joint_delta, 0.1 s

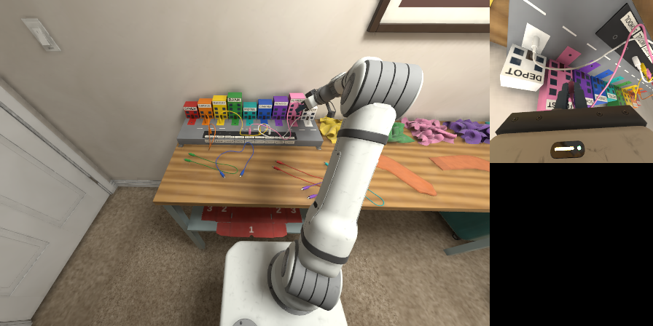R joints 19 33 83 46 50 -86, 739 -107 134, 51 40 -76, -65 76 -2, 11. Torso joints 350. Base. Camera 1 151 578, 65 1 -76, 2 -100 0

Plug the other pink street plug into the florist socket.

R500502501501499498490 B500500500
